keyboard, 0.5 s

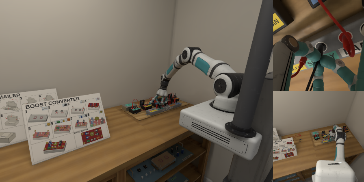R 236 502 1300, -14 99 -5, 67 6 -74, 4, tips 0 -8 132, 99 -32 140, 6 8 131, -7 9 133, -100 -33 139. Base. Camera 570, 1 28 96, 100 -4 0

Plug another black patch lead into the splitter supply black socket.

> r13 w1 x4 thumb 0 -3 0 index 3 0 -1 middle 2 3 0 ring -1 2 0
